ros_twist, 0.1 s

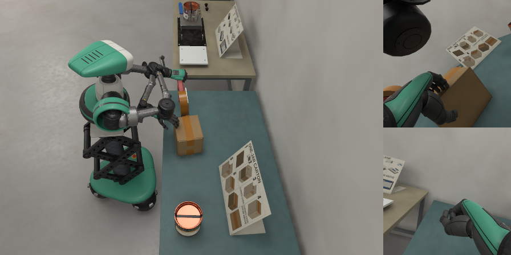R 518 207 999, 47 30 -83, 87 -33 37, 0, tips 35 66 102, 20 42 63, 5 41 64, -10 37 60, -22 33 58. L 361 -138 911, 45 -24 -86, -76 40 -51, 58, tips 15 -11 124, 21 -83 125, 4 -84 125, -12 -84 121, -27 -86 109. Base. Camera 194 -1206 2209, 17 62 -77, 97 -22 4

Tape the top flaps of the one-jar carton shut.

right_twist: {linear: {x: -0.005, y: -0.063, z: -0.001}, angular: {x: -0.05, y: 0.01, z: 0.01}}
right_gripper: {position: 0.000}
right_thumb: {thumb_x: 0.000, thumb_y: 0.000, thumb_z: 0.000}
right_index: {index_x: 0.000, index_y: 0.000, index_z: 0.000}
right_middle: {middle_x: 0.000, middle_y: 0.000, middle_z: 0.000}
right_ring: {ring_x: 0.000, ring_y: 0.000, ring_z: 0.000}
right_little: {little_x: 0.000, little_y: 0.000, little_z: 0.000}
left_twist: {linear: {x: 0.000, y: 0.000, z: 0.000}, angular: {x: 0.00, y: 0.00, z: 0.00}}
left_gripper: {position: 0.043}
left_thumb: {thumb_x: 0.000, thumb_y: 0.000, thumb_z: 0.000}
left_index: {index_x: 0.000, index_y: 0.000, index_z: 0.000}
left_middle: {middle_x: 0.000, middle_y: 0.000, middle_z: 0.000}
left_ring: {ring_x: 0.000, ring_y: 0.000, ring_z: 0.000}
left_little: {little_x: 0.000, little_y: 0.000, little_z: 0.000}
cmd_vel: {linear: {x: 0.000, y: 0.000}, angular: {z: 0.00}}
